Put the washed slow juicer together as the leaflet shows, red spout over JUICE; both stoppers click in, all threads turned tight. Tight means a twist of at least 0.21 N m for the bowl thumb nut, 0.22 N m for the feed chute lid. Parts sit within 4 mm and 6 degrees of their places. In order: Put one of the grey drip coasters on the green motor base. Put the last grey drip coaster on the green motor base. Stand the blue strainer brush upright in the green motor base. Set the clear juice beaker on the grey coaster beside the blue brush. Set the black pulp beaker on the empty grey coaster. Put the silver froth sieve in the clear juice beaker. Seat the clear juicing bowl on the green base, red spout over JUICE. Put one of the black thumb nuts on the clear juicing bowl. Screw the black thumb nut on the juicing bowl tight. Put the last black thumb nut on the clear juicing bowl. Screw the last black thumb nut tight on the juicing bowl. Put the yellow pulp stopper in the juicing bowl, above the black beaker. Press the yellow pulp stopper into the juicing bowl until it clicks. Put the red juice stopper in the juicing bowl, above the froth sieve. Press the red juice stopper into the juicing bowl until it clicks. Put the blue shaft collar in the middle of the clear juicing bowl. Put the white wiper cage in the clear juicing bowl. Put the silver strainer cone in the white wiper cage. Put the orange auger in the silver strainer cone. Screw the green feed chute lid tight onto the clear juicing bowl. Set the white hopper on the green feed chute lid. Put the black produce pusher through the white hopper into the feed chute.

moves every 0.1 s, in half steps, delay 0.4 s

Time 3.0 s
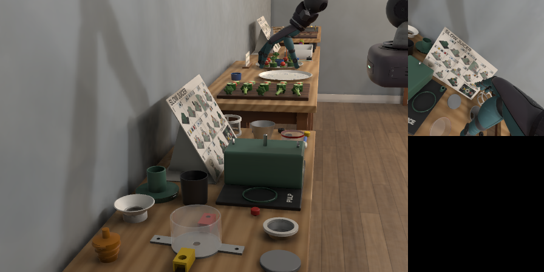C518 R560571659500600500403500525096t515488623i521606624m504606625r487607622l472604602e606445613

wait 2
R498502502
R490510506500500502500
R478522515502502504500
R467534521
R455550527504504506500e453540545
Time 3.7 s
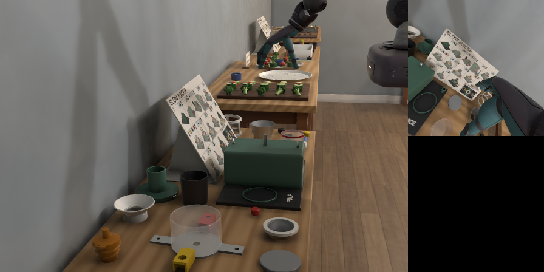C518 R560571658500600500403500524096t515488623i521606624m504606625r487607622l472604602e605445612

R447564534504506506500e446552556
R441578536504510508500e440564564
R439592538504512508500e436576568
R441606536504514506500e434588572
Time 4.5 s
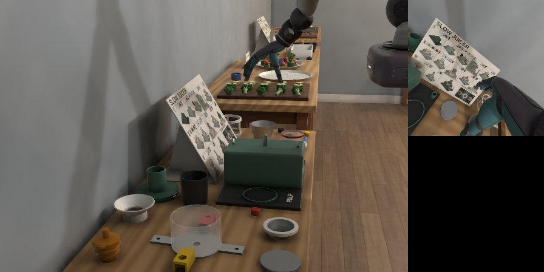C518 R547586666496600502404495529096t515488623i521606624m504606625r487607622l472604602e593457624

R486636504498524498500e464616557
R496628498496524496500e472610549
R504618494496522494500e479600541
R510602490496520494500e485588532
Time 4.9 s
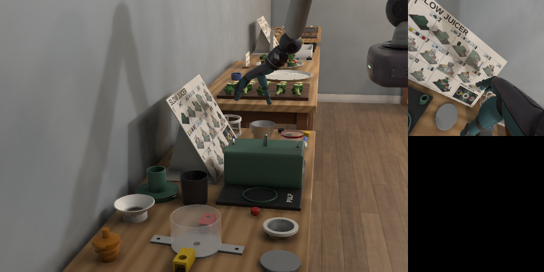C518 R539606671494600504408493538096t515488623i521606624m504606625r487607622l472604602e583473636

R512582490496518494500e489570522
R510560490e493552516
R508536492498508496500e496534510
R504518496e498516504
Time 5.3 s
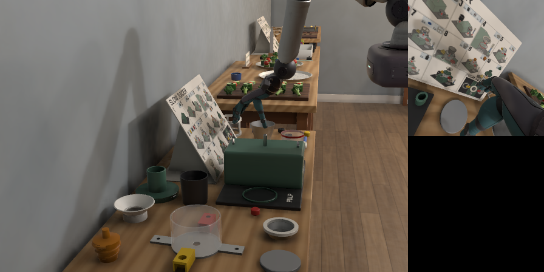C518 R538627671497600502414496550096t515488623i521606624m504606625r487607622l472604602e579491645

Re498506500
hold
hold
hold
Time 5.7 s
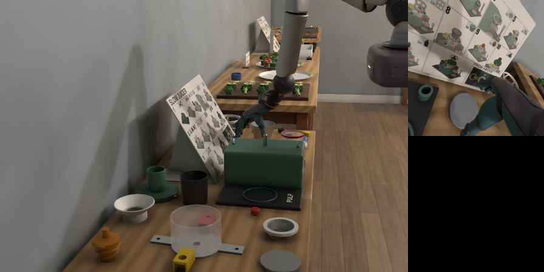C518 R539639670500600500418500557096t515488623i521606624m504606625r487607622l472604602e577501648

hold
R502498498
R502496498
hold
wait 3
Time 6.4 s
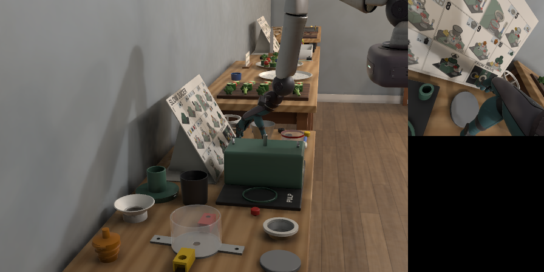C518 R539640669501600500418500558096t515488623i521606624m504606625r487607622l472604602e577501648

Rm500497500
Ri498500500m500480498r500487501l500497502
Ri496500500m500453483r500460494l502476507
Ri495500500m502444459r502439468l506444494
Rm502460454r503448451l507439465
Ri498500500m502484466r502475452l504461454
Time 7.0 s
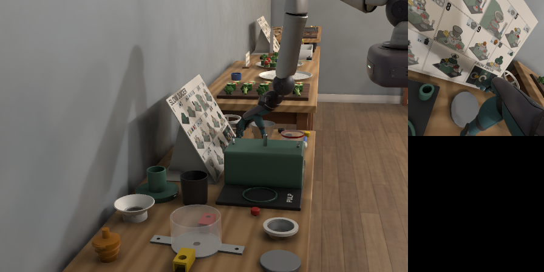C518 R539639669500600500418500558096t515488623i521606624m504604625r487606622l472604602e577501648

Rr501495473l502490464
Rl500500488
Rl501500498
R504512498500500502500l501500498
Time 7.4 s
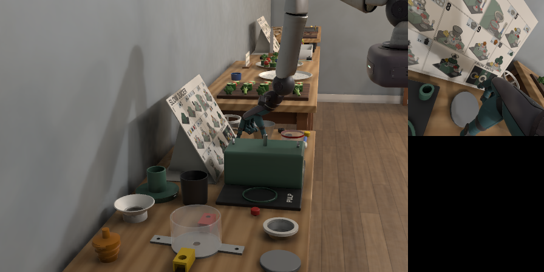C518 R539639669500600500418500558072t515488623i516604624m506545583r490541584l478541585e577501648

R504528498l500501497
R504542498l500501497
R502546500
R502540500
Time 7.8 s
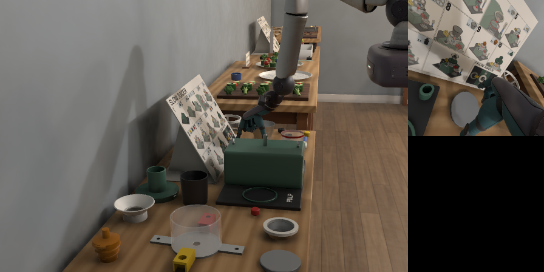C518 R539639669500600500418500558072t515488623i516605624m506544574r490540567l479538563e577501648

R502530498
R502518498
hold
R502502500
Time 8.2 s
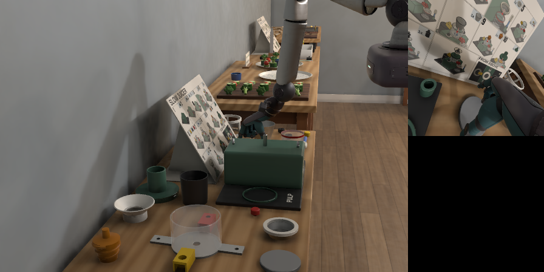C518 R540646669500600500418500557072t515488623i516605624m506544574r490540566l478539560e577506649

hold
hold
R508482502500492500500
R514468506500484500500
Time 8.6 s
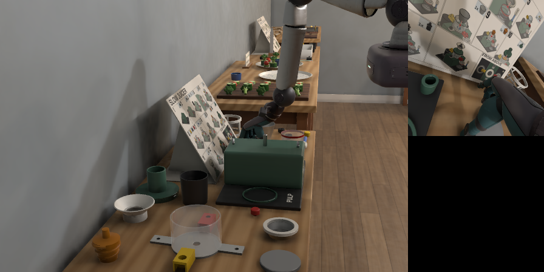C518 R540649669500600500418500558072t515488623i516605624m506544574r490540566l479539560e576510650

R522462511500472500500
R530470515498462500500
R537478519498456500500
R539482521498452500500
R539484519500452500500
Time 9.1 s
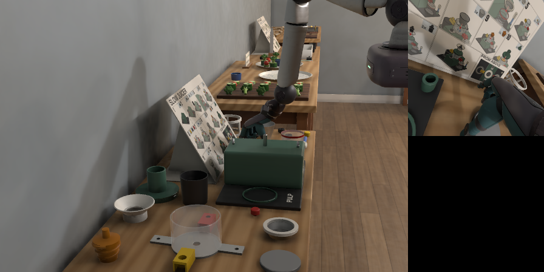C518 R541646670500600500415500553072t515488623i516605624m506544574r490540566l479539560e578509651

R539484519500452502500
R539484519500454502500e624514556
R537484521500454502500e597508539
R535484521502458500500e549498516
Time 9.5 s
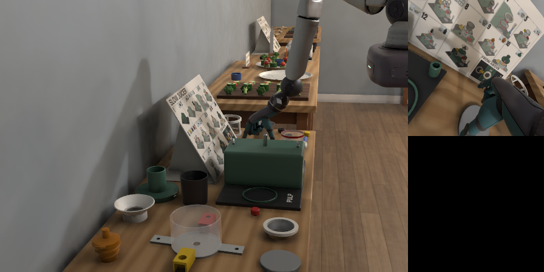C518 R546643672500600499405500532072t515488623i516605624m506544574r490540566l479539560e591506661

R530488515500462500500e506488500
R524490507500472498500
R516494502
hold
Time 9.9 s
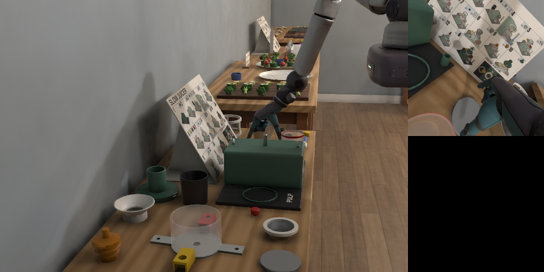C518 R552640676499600499400499507072t515488623i516606624m506544574r490540566l479539560e610507670

hold
hold
hold
R500516498
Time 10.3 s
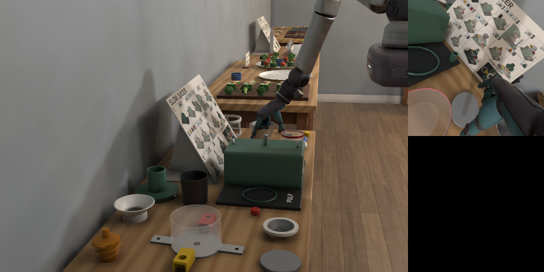C518 R555639678500600499400500492072t515488623i516606624m506544574r490540566l479539560e610505670

R500534500502500502500
R500548500
R500548500
R502538500
R502528498
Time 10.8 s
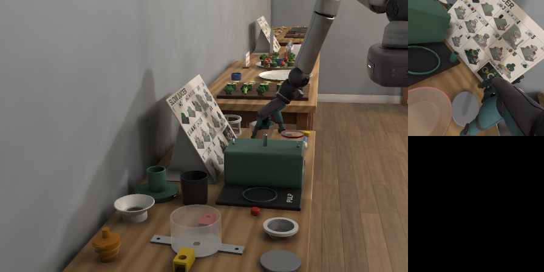C518 R555639678500600500400500492072t515488623i516606624m506544574r490540566l479539560e610505670

hold
hold
hold
hold
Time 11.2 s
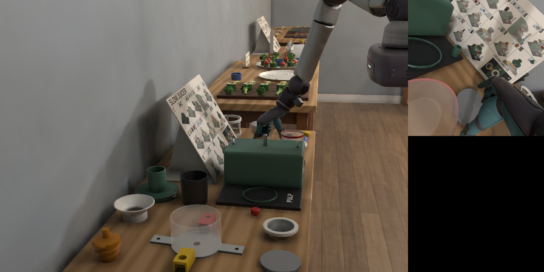C518 R555647678500600500400500492072t515488623i516606624m506544574r490540566l479539560e610513671

Rt500505501i500496501
hold
Ri500495501
Rt500507501i500492501
hold
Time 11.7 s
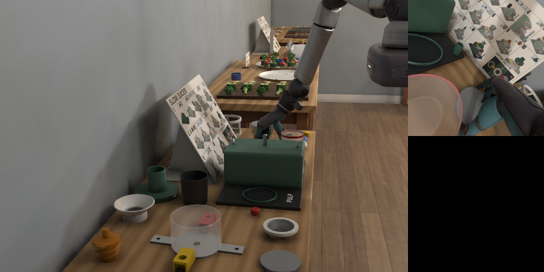C518 R555649678500600500400500492068t515490624i516603625m506544574r490540566l479539560e610515671

Rt500506500i500494500
Rt500502500i500498500
Rt500508501i500492501m500500498r500500498l500500498
Rt500514502i500486502m500500497r500500497l501500497
Rt500516502i500485502m500500497r500500497
Rt500517501i500483501m500500497r500500497l501501497
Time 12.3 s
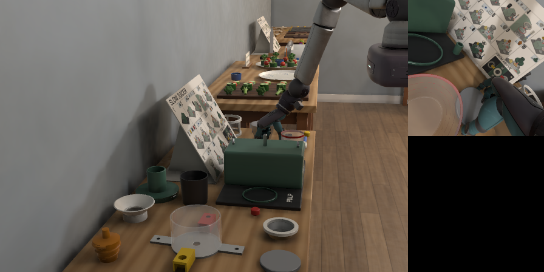C518 R555649678500600500400500492059t515496624i516596625m506544574r490540566l479539560e610515671

Rm500500497r500500497
R500494498m500500497r500500497l500500498
R500462498i501484501m500500497r500500497l500500498e502466496
R500426494e506428490
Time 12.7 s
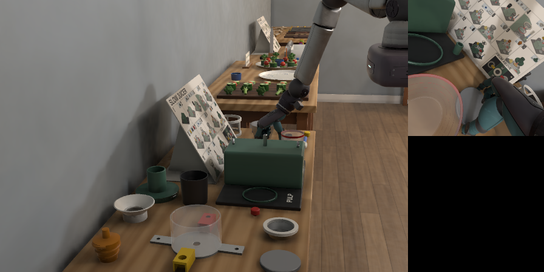C518 R555649678500600500400500492058t515497624i515595626m506544572r490540564l479539557e610515671

R499392478500502500500m500500497r500501497l500501498e518400485
R497378456500504500500e527390481
R494392432500506500500m500500497r500501498l500501498e544408487
R491414412500508500500e534426485
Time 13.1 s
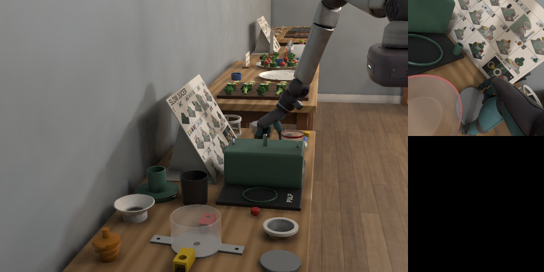C518 R555648678500600500400500492058t515497624i515594626m506544568r490540560l479540555e610514671

R491440392498510500500e471432465
R488460374498512500500t501517502m500501498r500501499l500501499e404432437
R486482364500514500500e361446416
R486506360500516498500e349478411
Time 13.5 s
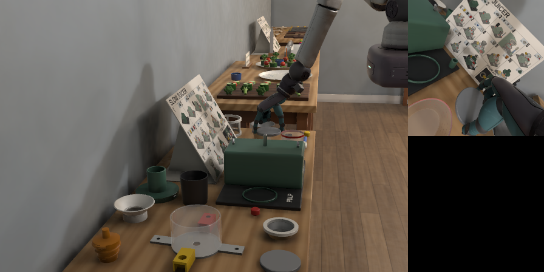C518 R554631673499600501400499494058t515497624i516594626m506544565r490541558l478541552e614498669

R488532366502516498500r499501499e355514416
R490558378502514498500e366550428
R495580402502512500500
R498594438
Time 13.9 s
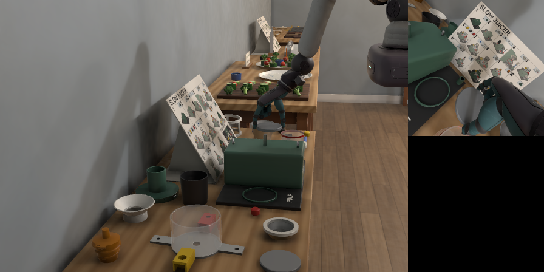C518 R552623654499600499400499499058t515497624i516594626m506545563r490542557l478542551e604487661

R501588470
R502560490
R502530496
hold
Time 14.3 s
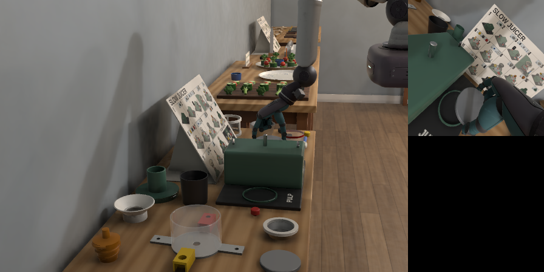C518 R550630634500600500400500507058t515497625i516594626m506545562r490542556l478542551e583492649

hold
hold
R500500500494500500500
R500502500490500500500
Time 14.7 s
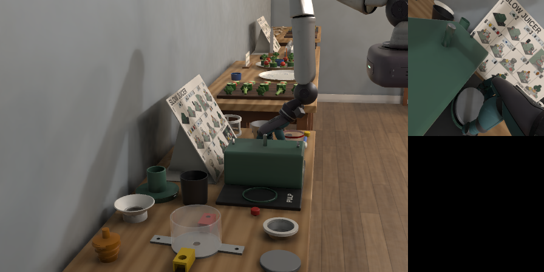C518 R550642630499600500400499509058t515497625i516594626m506545562r490542556l478542551e576504649

R500504500484500500500
R500504500484500498500
R500504500482500499500
R500504500484500500500
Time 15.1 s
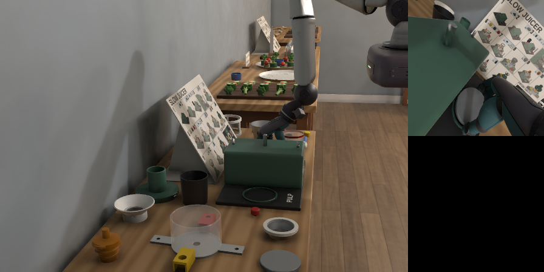C518 R549642630500600499400500509058t515497625i516594626m506545562r490542556l478542551e577505649

R500506502488500500500
R502506502
R502504506
R502502512
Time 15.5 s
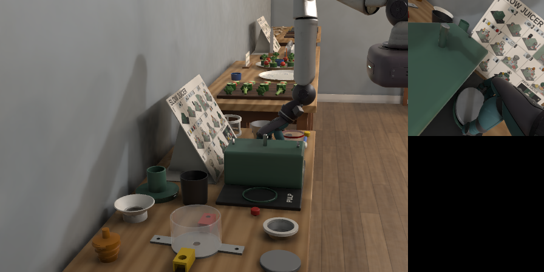C518 R549643630500599490400501509058t515497625i516594626m506545562r490542556l478542551e582506654

R502504510502500500500
R502504506504500500500
R502506498508500500500
R502506496510500500500
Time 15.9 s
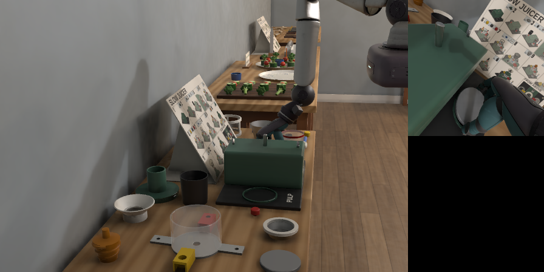C518 R549644630500599486400501508058t515497625i516594626m506545562r490542556l478542551e585508657

hold
hold
hold
hold
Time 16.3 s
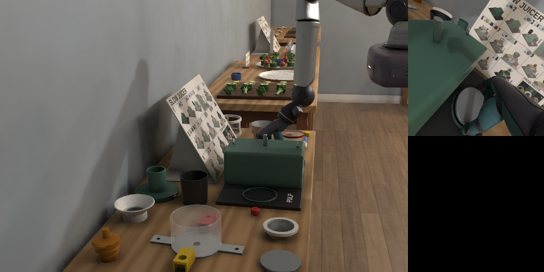C518 R549645631500599488400501509058t515497625i516594626m506545562r490542556l478542551e585508657

Rt501513501i500488501
Rt500504501i500496501
Rt500499500i500501500
Rt500497500i500503500
Rt500495500i500505500
Rt500492498i500511498m500499505r500500503l501498503
Rt500493498i500510497m500498507r500499504l500499503
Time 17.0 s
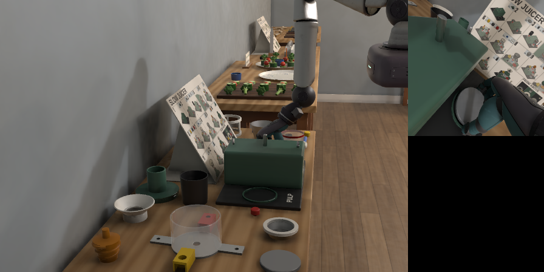C518 R549645631500600491400501509059t515496624i515595625m506545562r490542556l478542551e582508655

Rt500497499i500505498m500499508r500498507l500499504
Ri500501500m500500506r500500504l500499502
Rt500501500m500500505r500500504l501497504
R500492500r500500502l501498503
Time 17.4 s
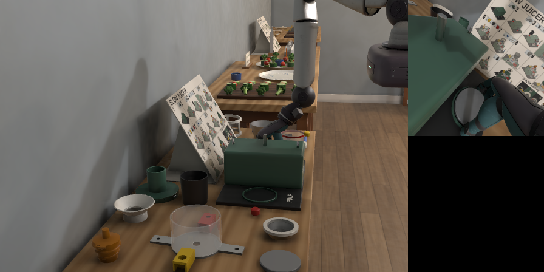C518 R549645631500600491400501509068t515490624i515602625m506545563r490542556l478542551e582508655

R500464500m500500502r500500502l501499503
R500428500r500500502
R502392498
R502370494r500499501l500501501
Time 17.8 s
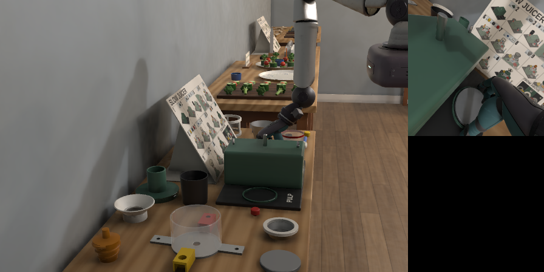C518 R549645631500600491400501509072t515487623i515606624m506543572r490541563l478540556e582508655

R501364478502494500500r500499501
R499370456504488502500
R496400420504478504500
R493434388506472504500
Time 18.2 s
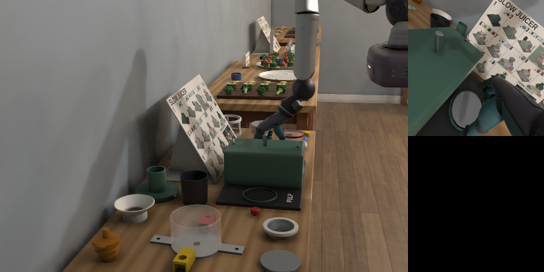C518 R549637631500600491400501509072t515488623i515606624m506543574r490541565l479538559e584500654

R492466366506466506500
R492486356508462506500
R491496354508460506500
R491502352508460506500
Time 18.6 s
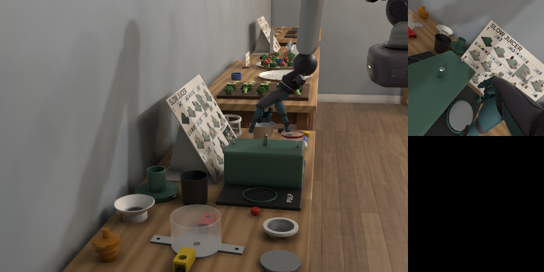C518 R549616626500600493400500503072t515488623i515606624m506543574r490540566l478539559e588479646

R491504352508460506500
R491506352508460508500
R491506354508460508500
R493510354508462508500
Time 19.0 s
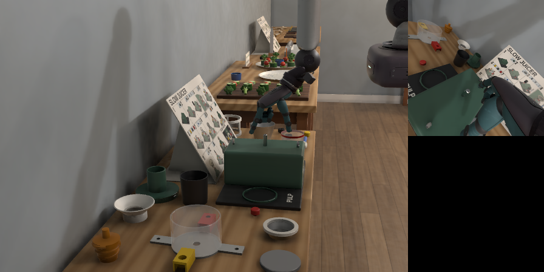C518 R547612604498600497401497483072t515488623i515606624m506543574r490540566l478539559e578476632

R493514354508462508500e456520385
R493516352508462506500e464522385
R491518354508460506500
R492522356508460506500
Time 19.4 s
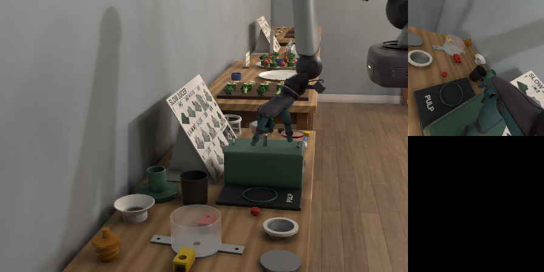C518 R545613580495600501408495462072t515488623i515606624m506543574r490540566l478539559e567478615

R492526356508460508500
R494528356508462508500
R494530358508462508500
R494532358508462508500
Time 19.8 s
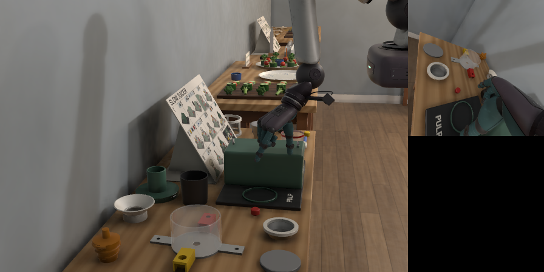C518 R543616557491599504418495443072t515488623i515606624m506543574r490540566l478539559e561481596

R494536360508462506500
R494538360508462506500
R494538360506462506500
R494538360506462508500
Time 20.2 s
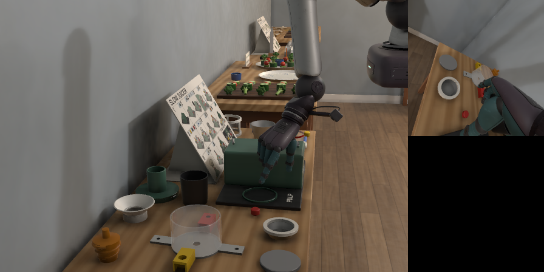C518 R541620534486599506433495426072t515488623i515606624m506543574r490540566l478539559e559485577

R492538362506462508500
R494540366508464508500
R495550390506470506500
R497556418504478504500
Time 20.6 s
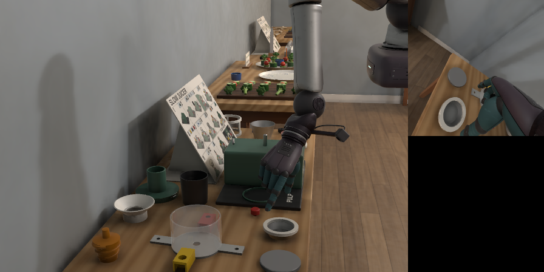C518 R539627511481598508450497413072t515488623i515606624m506543574r490540566l478539559e561492560

R499546454
R501526480500494502500
hold
hold
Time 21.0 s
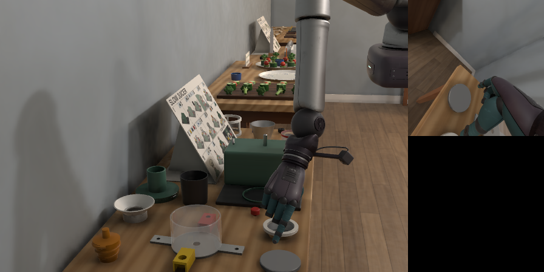C518 R538633490476597508468500405072t515488623i515606624m506543574r490540566l478539559e564501546

hold
hold
hold
hold
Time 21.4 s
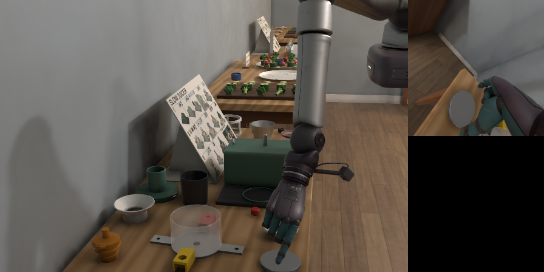C518 R537639484475597507474501404072t515488623i515606624m506543574r490540566l478539559e565508542

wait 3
R500514508
R498530512
R498544512
R498544508498498500500
R500538504
R500526502
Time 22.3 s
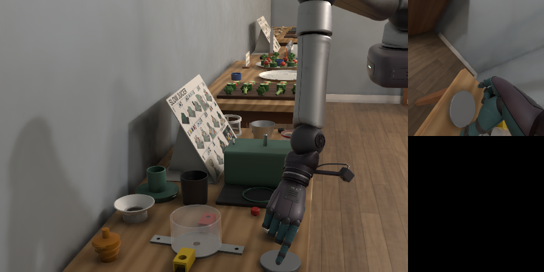C518 R537640484475597507474500404072t515488623i515606624m506543574r490540566l478539559e565508542

R502516502
hold
hold
hold
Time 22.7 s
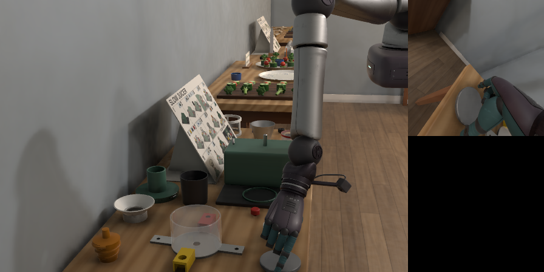C518 R537648485475597507474500403072t515488623i515606624m506543574r490540566l478539559e563515544

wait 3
Rt500511502i500490502
hold
Ri500491501
Rt500506500i500494500
Rt500504501i500496501
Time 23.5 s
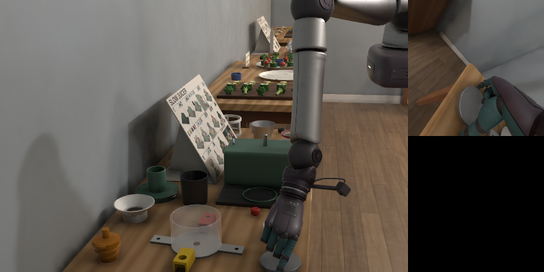C518 R537649485475597506475500403072t515488623i515606624m506543574r490540566l478539559e562518544

Rt500510502i500491502m500500498r500500498l501500498
Rt500516502i500485502m500500497r500500497
Rm500500497l501500497
Rt501516501m500500497r500500497
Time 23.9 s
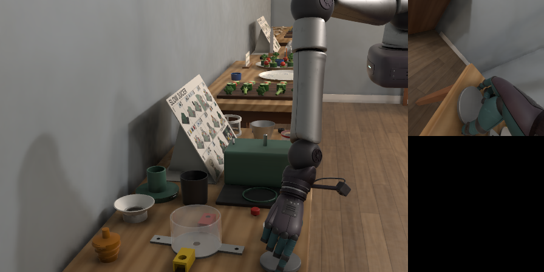C518 R537649485475597506475500403059t515496624i515597625m506543574r490540566l478539559e562517544

Rm500500497r500500497l501500498
R502492502500502500500t501515501m500500497l500500498
R502464508m500500497r500500497l500500498e500470504
R501438522500506500500e500438514
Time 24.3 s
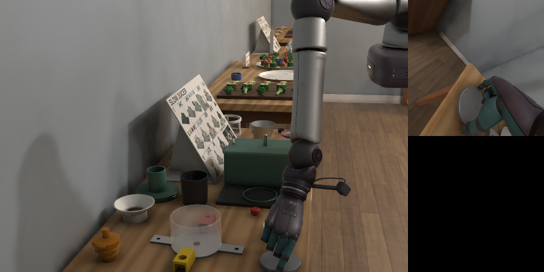C518 R537649485475597506475500403057t514497625i515596626m506544571r490540563l479539557e562517544

R500430558500514500500m500500497r500501497l500501498
R499438592500522500500
R498452620500528500500m500500497r500501498l500501498
R498460630500532500500
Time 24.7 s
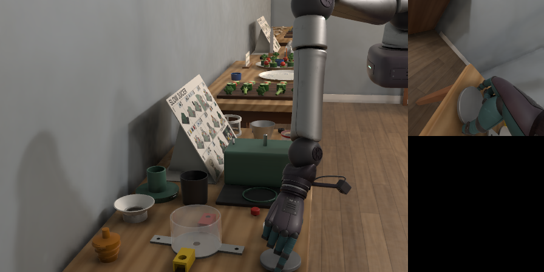C518 R537647486475597507474500403057t515498625i515596626m506544567r490540560l479539554e562516544

R498466634500534500500
R498472636500534500500m500501499r500501499l500501499
R498480636500534500500
R498486638502532500500
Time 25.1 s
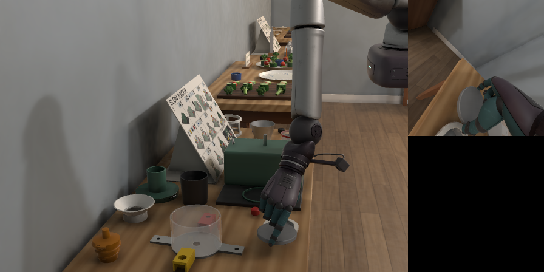C518 R536637500476597509463500407057t515498625i515596626m506544564r490541558l478541552e561504550

R498496638502532500500r500501499e480492573
R498504638502532500500
R498514638500534500500
R498520636500534500500
